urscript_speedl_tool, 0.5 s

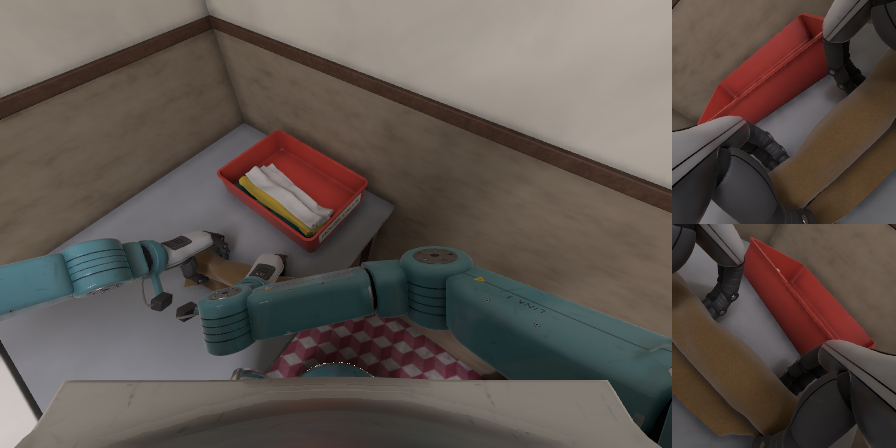R -138 539 191, -5 100 4, 23 -2 97, 56, tips 15 9 124, 21 83 126, 4 78 126. L -274 539 237, 5 100 0, -42 2 -91, 48, tips 15 -12 124, 21 -75 125, 4 -77 125. Base. Head 0 57. Camera 554, 0 84 54, 100 0 0

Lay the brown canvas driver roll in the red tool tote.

speedl(in_tool([0.000, 0.000, 0.000, 0.00, 0.00, 0.00]), a=5) # right
rq_move(149) # right
set_thumb([0.000, 0.011, 0.000]) # right
set_index([0.000, -0.015, -0.001]) # right
set_middle([0.000, -0.015, -0.001]) # right
speedl(in_tool([0.000, 0.000, 0.000, 0.00, 0.00, 0.00]), a=5) # left
rq_move(165) # left
set_thumb([-0.001, -0.008, 0.000]) # left
set_index([0.000, 0.013, 0.000]) # left
set_middle([0.000, 0.015, 0.000]) # left
set_base([0.000, 0.000, 0.000])
set_head([0.00, 0.00])
